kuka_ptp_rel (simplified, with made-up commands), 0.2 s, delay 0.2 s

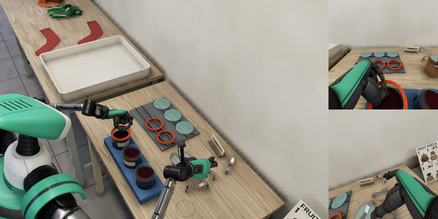R joints 63 76 -37 111 59 -52 93, 629 -314 193, 49 58 -65, 77 -64 0, 96, tips 15 -12 123, 24 105 124, 7 107 125, -10 40 66, -21 39 60. L joints 58 49 -45 129 37 -71 87, 537 64 110, 20 -55 -81, -97 -22 -9, 0, tips 18 -35 106, 19 -54 108, 6 -44 67, -10 -41 60, -22 -40 54. Torso joints 157. Base. Camera -8 -814 1186, 48 56 -68, 78 -62 5

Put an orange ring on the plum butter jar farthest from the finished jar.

L: GRIP(8.1)
L: SET_thumb({thumb_x -0.8, thumb_y 4.9, thumb_z 1.4})
L: SET_index({index_x -0.9, index_y -5.6, index_z -0.2})
L: SET_ring({ring_x 0.1, ring_y 0.0, ring_z 1.0})
L: SET_little({little_x -0.4, little_y 0.0, little_z 0.9})
